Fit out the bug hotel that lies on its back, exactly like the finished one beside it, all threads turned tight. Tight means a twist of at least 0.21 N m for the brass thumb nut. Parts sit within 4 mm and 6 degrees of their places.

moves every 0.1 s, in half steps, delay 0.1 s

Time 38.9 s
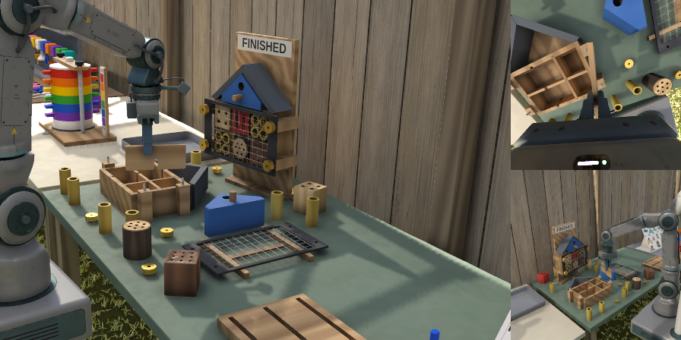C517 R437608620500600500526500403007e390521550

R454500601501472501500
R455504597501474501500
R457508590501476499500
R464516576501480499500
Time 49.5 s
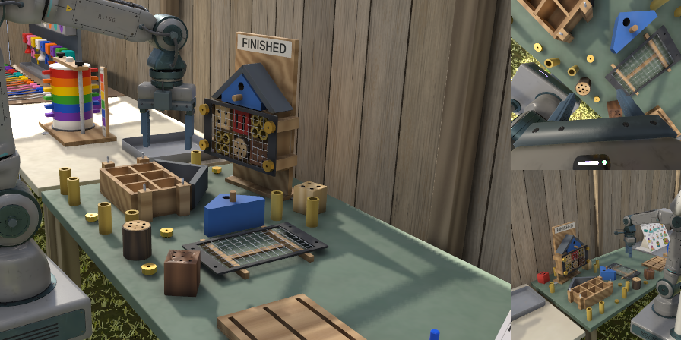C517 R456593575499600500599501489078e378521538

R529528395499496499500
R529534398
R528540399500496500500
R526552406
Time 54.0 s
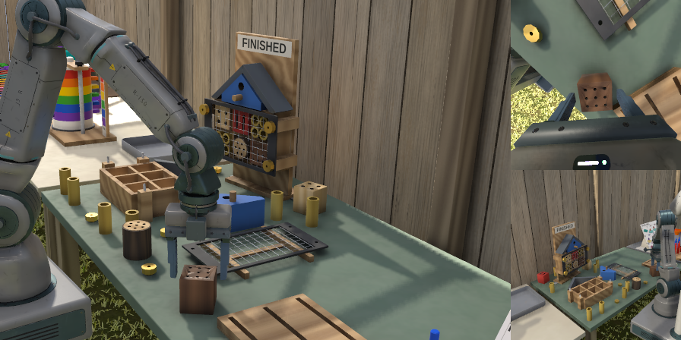C517 R477634514500600500600500496078e411524541

hold
hold
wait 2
R500500500500502500490
hold
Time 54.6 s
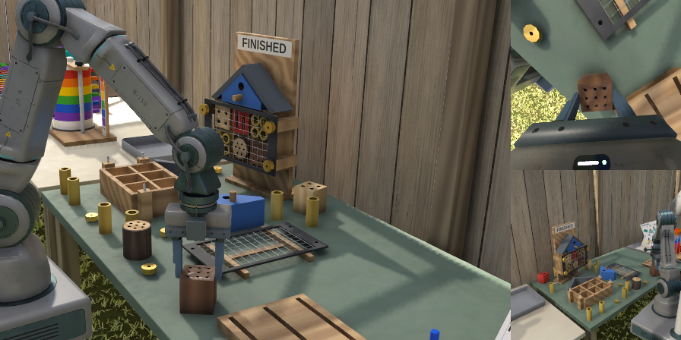C517 R477634514500600500600500496059e411524541

R500500500500500500500
hold
R500498500
R500490500
R500476500
R500456500
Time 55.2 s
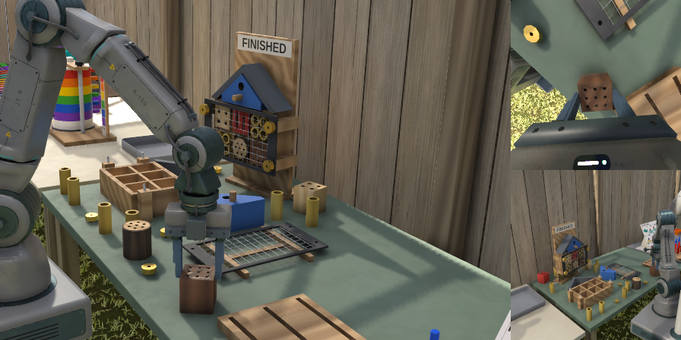C517 R477633514500600500600500496059e410524541

R497438503
R494438514500498500500
R488446532500496500500
R480456558500492500500
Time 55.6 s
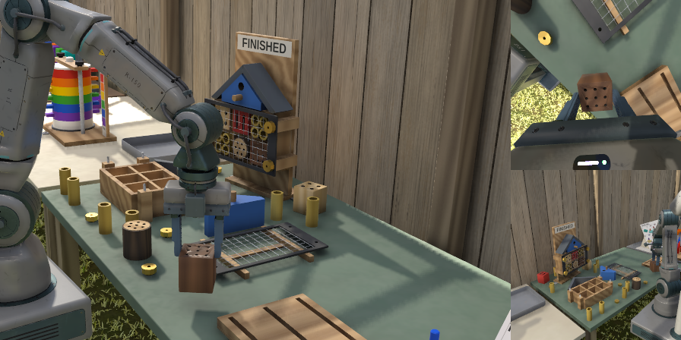C517 R477622515500600500600500497059e403522541

R469464579500488500500
R464470592500486500500
R461474597501484501500
R461476597501484501500
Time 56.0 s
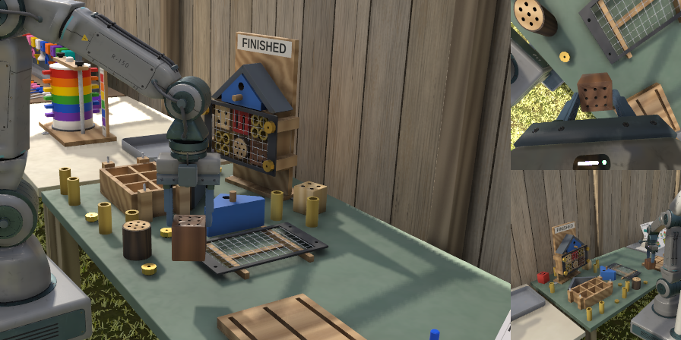C517 R471614531500600500600500504059e390521540

R460480598500486500500
R461480600500486500500
R461482600501486501500
R462482599503486500500
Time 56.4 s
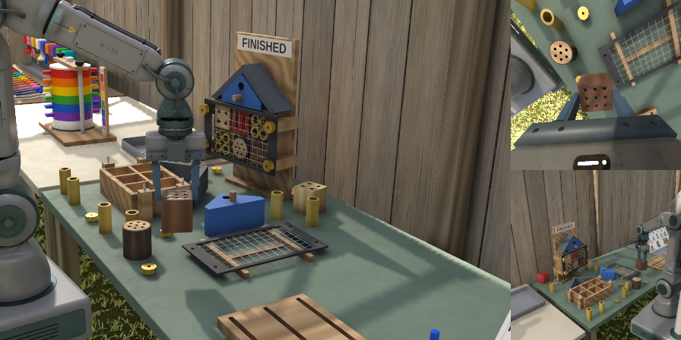C517 R462610552500600499599500516059e381520538

R462484599501486501500
R461482600501484501500
R462484601500484500500
R461484600501486499500
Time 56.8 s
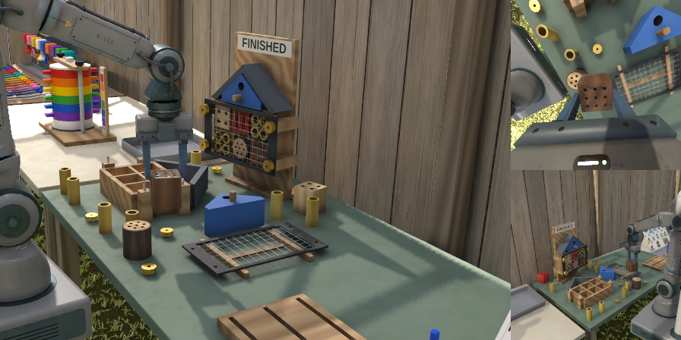C517 R454606573500600500596500526059e378521538

R461486600501486501500
R461488600501484501500
R461490600500484500500
R461492600501486499500
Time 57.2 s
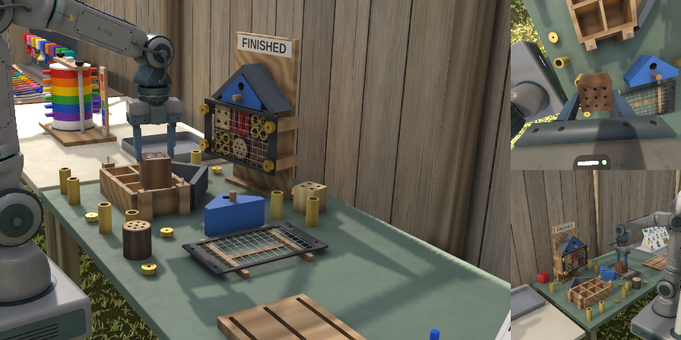C517 R446603595500600500593500537059e381520540

R461494600501486501500
R464500594501486501500
R466506585500486500500
R472516568501488499500
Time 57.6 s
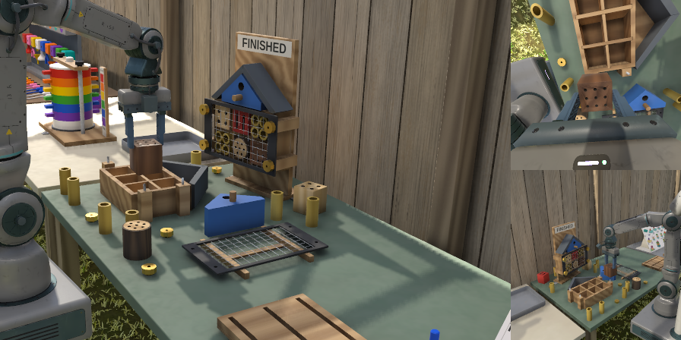C517 R437602616500600499588500547059e387521548

R480526550503492500500
R490536525
R497542508
R499536501500500500500
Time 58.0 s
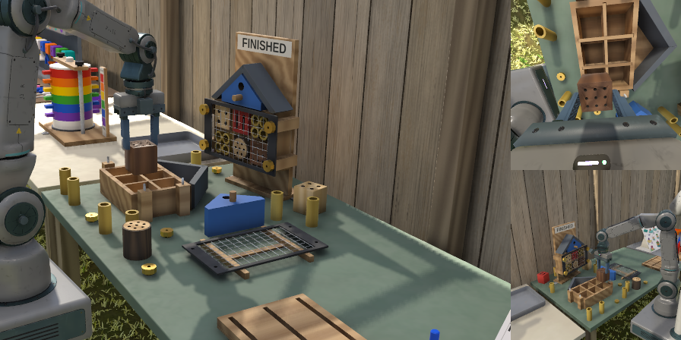C517 R433608627500600500585500552059e392521554

R500524500
hold
hold
hold
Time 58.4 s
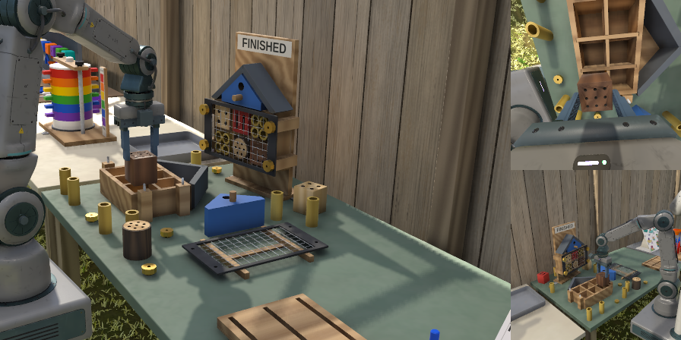C517 R433613627500600500585500552059e393522556

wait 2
R500502500
R500504500
R500506500499498499500
R500508500
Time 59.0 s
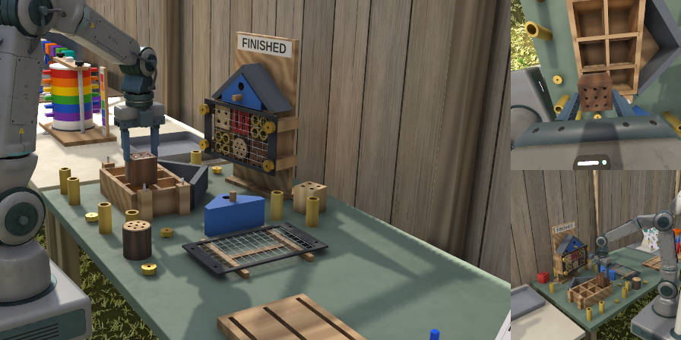C517 R433614627500600500585500552059e393522556

R500510500
R500510500
R500508500
R500508500
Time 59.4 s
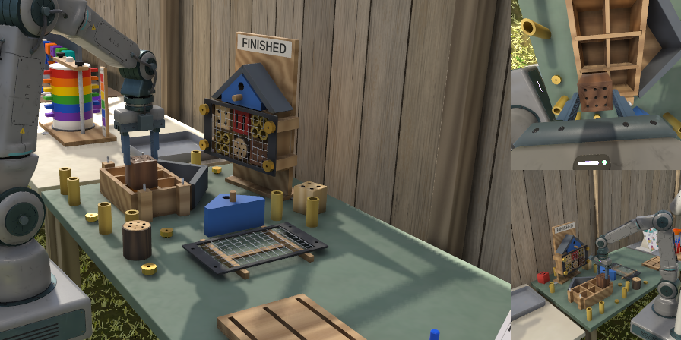C517 R433616627501600500585500553059e394522557

R500508500
R500508500
R500506500
hold
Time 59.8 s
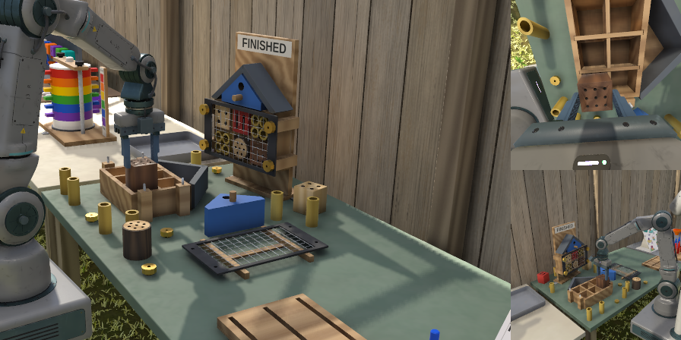C517 R433618627501600500585499553059e395522557

hold
hold
R500506500
R500512500
R500524500
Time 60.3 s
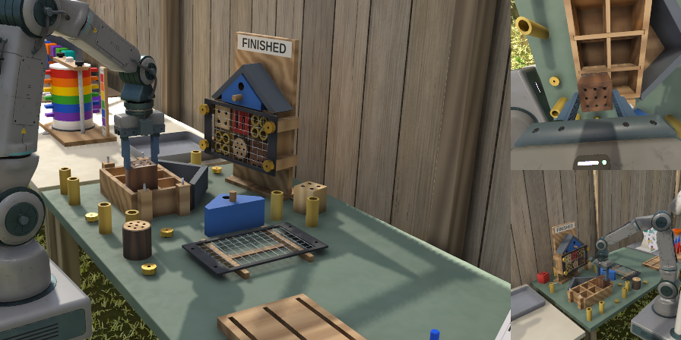C517 R433619627501600500585499553059e395522557

R500532500
R500536500
R500536497
R500532497
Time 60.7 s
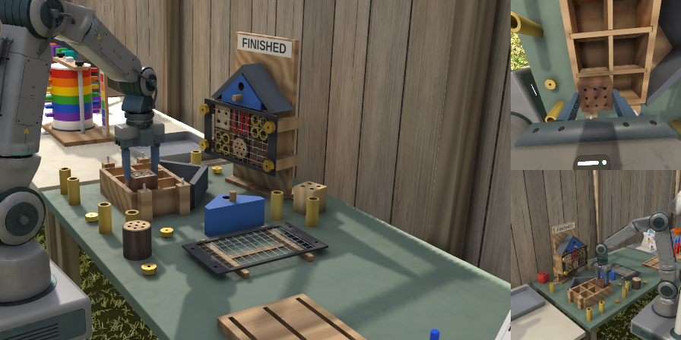C517 R433626627501600500585500553059e397523560

R500526500
R500516500
R500510500
hold
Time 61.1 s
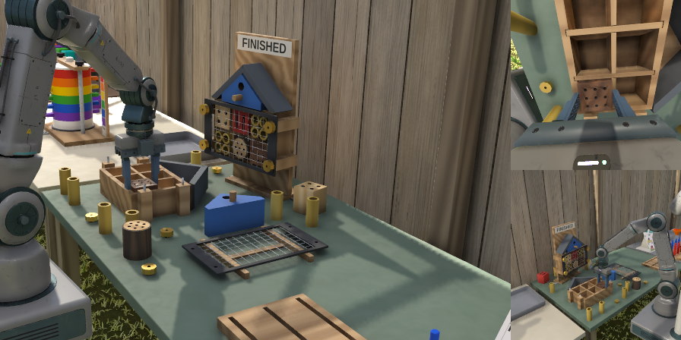C517 R433631627501600500585499553059e399524562

hold
R500502500500500500510
R500502500500500500504
R500500500
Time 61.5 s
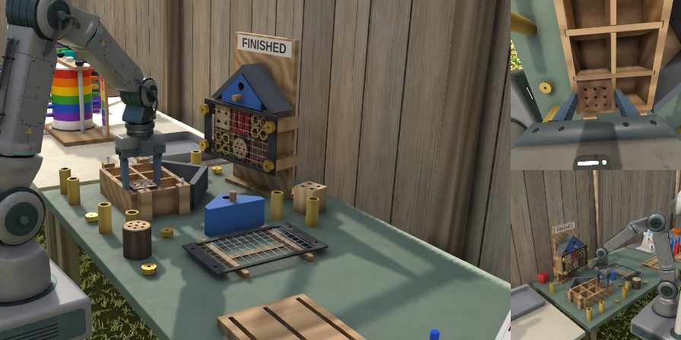C517 R433632627500600500585500553068e399524562

R500492500
R500478500
R500454500
R500438500
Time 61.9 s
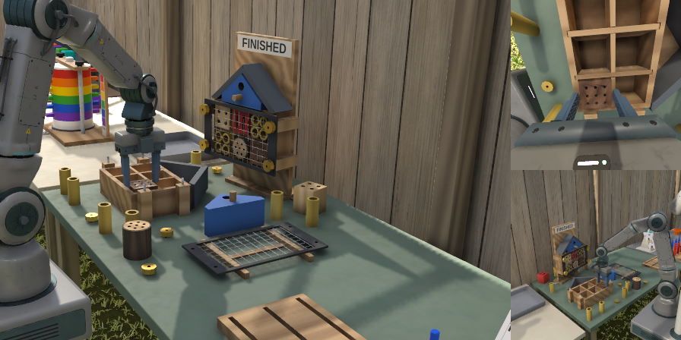C517 R433628627500600500585500553063e399524561

R491438502
R480448505
R458462513
R435478521500500500485
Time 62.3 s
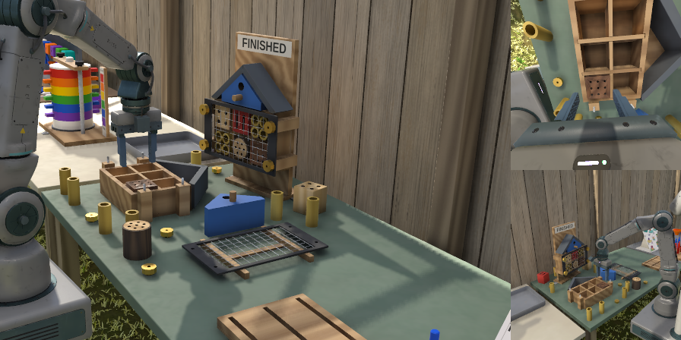C517 R430616628501600500585500553063e394522557

R412494528
R401506530
R399514532
R402520532
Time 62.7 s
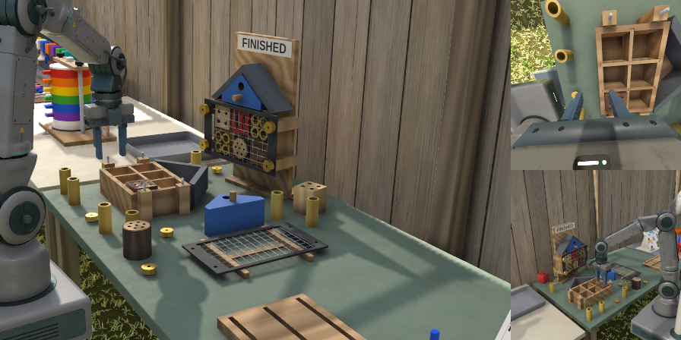C517 R411615634501600500585499553048e390522556

R409524528501502501500
R419528524
R441532518
R460536512
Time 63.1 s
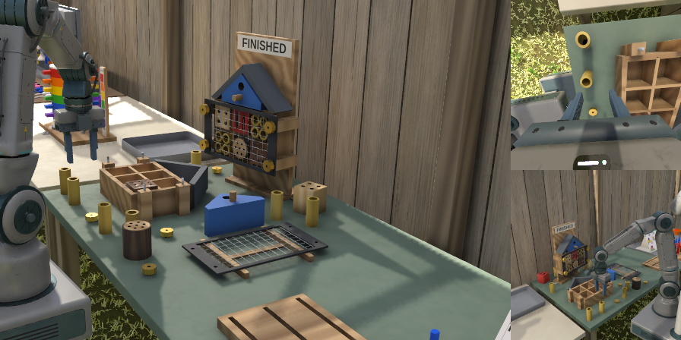C517 R393621640501600500585499552048e389522560

R480530507
R493520501
R500510500
hold
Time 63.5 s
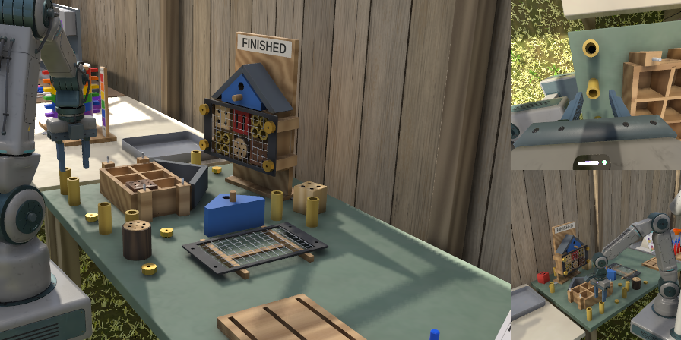C517 R389627641501600500585499552048e390523565

hold
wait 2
R497506494
R496512490
R496522490
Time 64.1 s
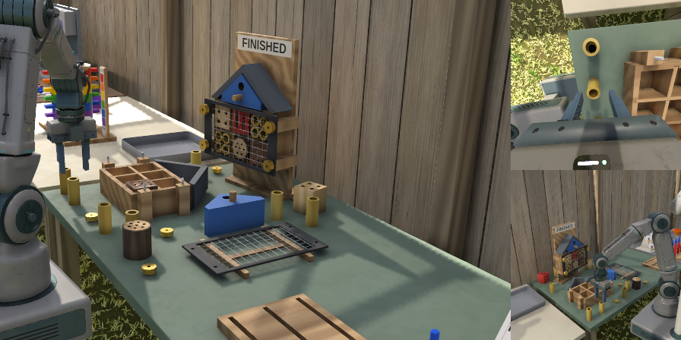C517 R389628640501600500585499552048e390523565

R497530494499500501500
R500526497
R501518499
hold
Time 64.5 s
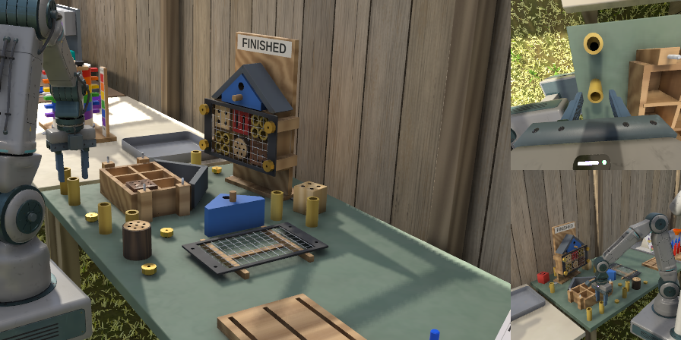C517 R388633639500600500585500552048e391524567

R500504500
hold
R500500500500500500475
hold
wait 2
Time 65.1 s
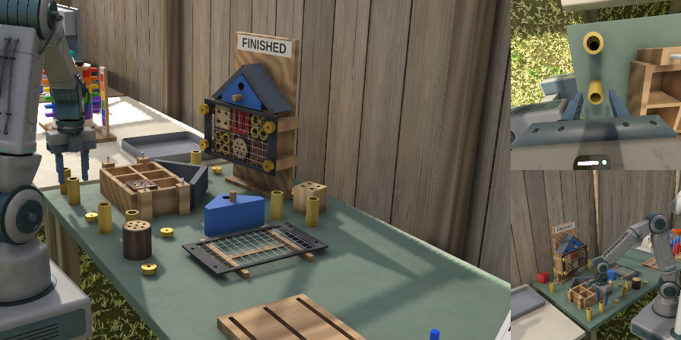C517 R388634639500600500585500552048e392524567

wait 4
R500500500500500500494
hold
hold
R500490500
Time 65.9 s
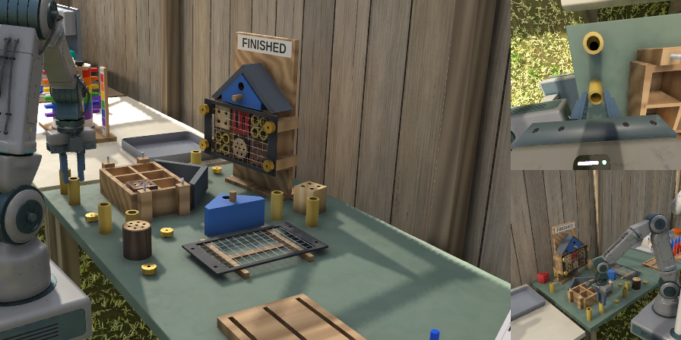C517 R388634639500600500585500552028e392524568

R500476500
R500454500
R501436499
R510428505
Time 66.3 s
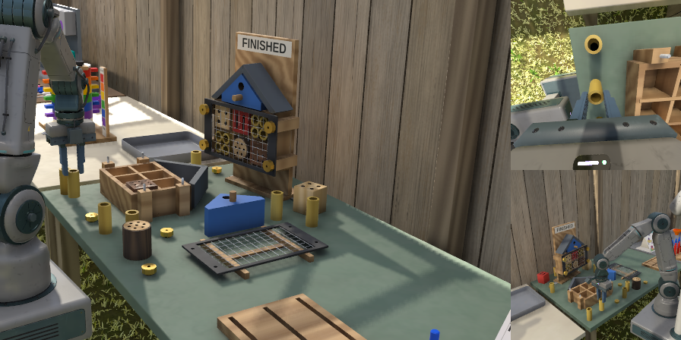C517 R388627639500600500585500552028e390523565

R525430513
R551440527500500500500
R570450536
R583460544
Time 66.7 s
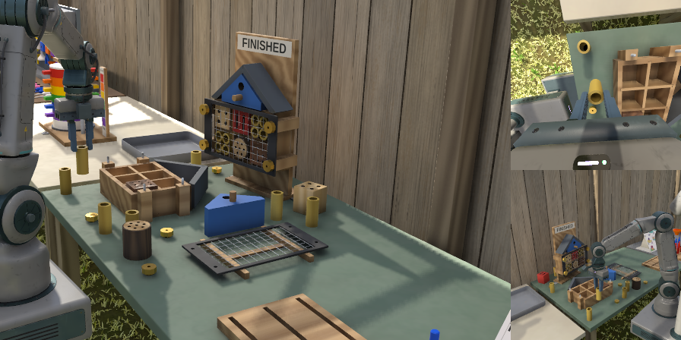C517 R396613643500600500585500552028e389522561

R585470547
R583484544
R572496538
R552512528
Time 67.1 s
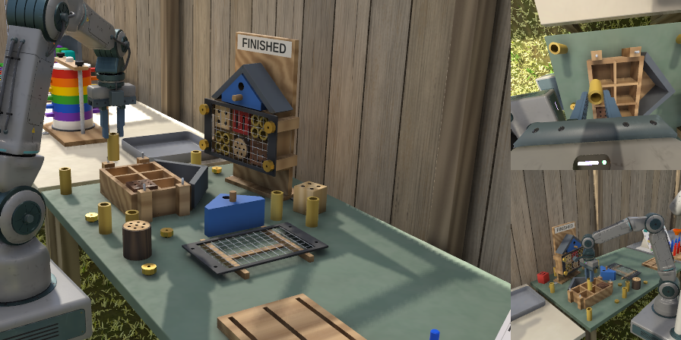C517 R413607652500600500585501552028e397525568

R534524520
R518526511
R507520502
hold
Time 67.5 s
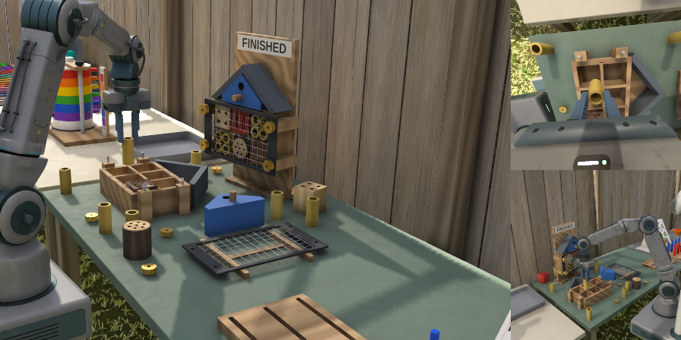C517 R420612656500600500585500552028e401528574

hold
R500500500
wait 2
R497500500
hold
R496502501501500499500
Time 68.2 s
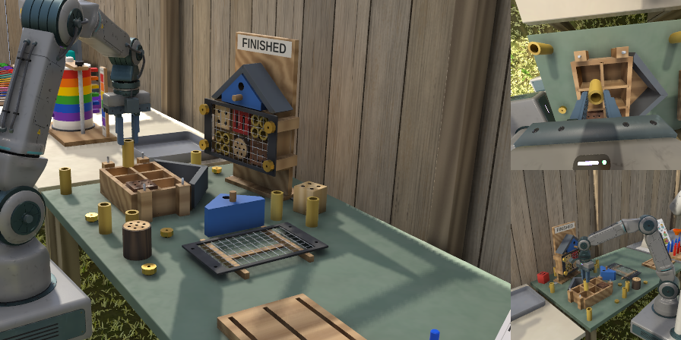C517 R420612656500600500585500552028e402528574

R496506501
R496506498500500497500
R497506500
R499508501
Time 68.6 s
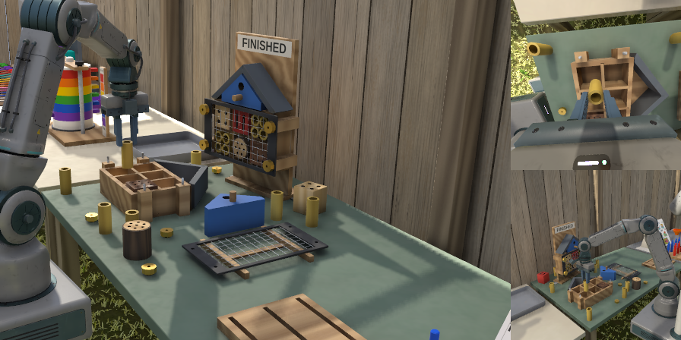C517 R419614656501600500585499552028e401528574

R500510500
R501510499
R501508499
R500510500
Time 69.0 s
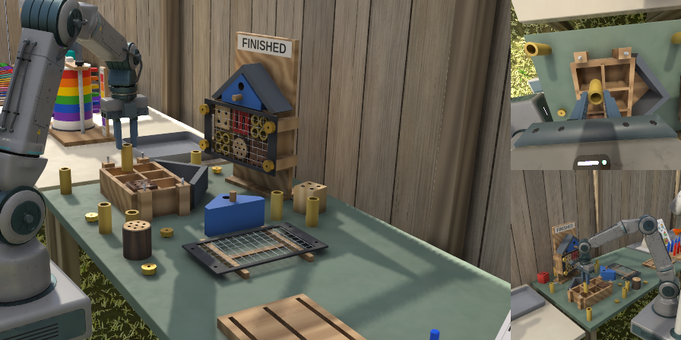C517 R419616656501600500585499552028e401528575

R500510500
R500508500
hold
hold
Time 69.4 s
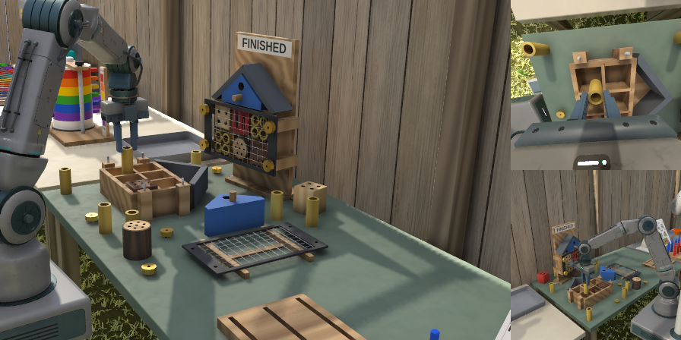C517 R419617656501600500585499552028e402528575

hold
R501504499
R501512499
R503526497
R504536499
